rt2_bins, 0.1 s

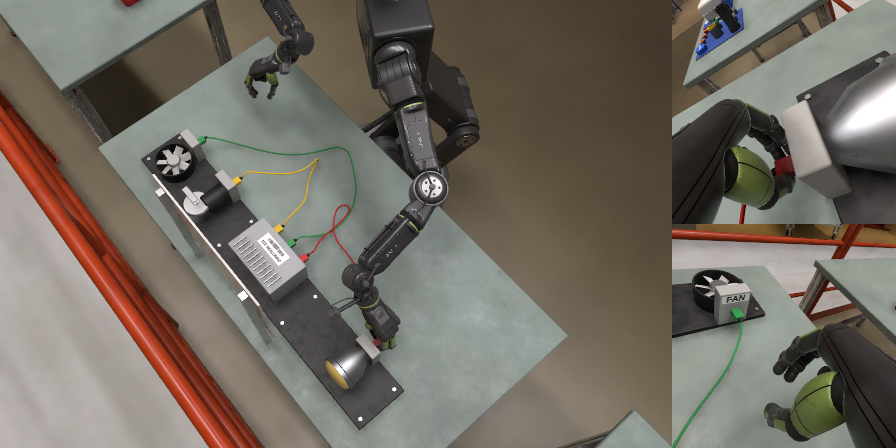R 421 64 174, 16 26 -95, 93 -35 6, 30, tips 15 24 124, 23 69 125, 6 69 125, -10 40 66, -22 39 60. L 208 838 65, 8 13 -99, 58 -81 -6, 13, tips 9 -35 123, 24 -62 125, 6 -64 126, -10 -43 56, -22 -41 51. Base. Camera 325 1247 1787, -3 -41 -91, -99 16 -3

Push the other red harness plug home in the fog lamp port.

0 128 128 128 128 128 128 176 128 128 128 128 128 128 128 128 128 128 128 128 128 128 128 129 128 128 128 128 128 254 128 128 128 128 128 128 128 128 128 128 128 128 128 128 128 128 128 128
